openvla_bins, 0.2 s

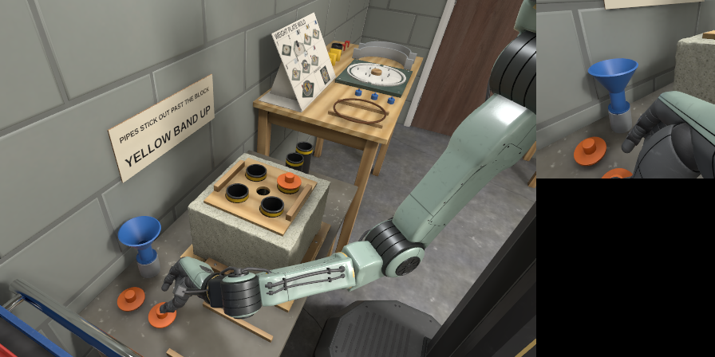R -242 280 791, -67 64 36, -18 -62 76, 21, tips 20 28 149, 20 85 150, 8 52 89, -13 48 79. Base. Camera 800, 6 -78 -62

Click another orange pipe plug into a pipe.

128 133 131 128 128 128 48 128 128 128 128 128 128 128 128 128 128 128 128 128 128 128
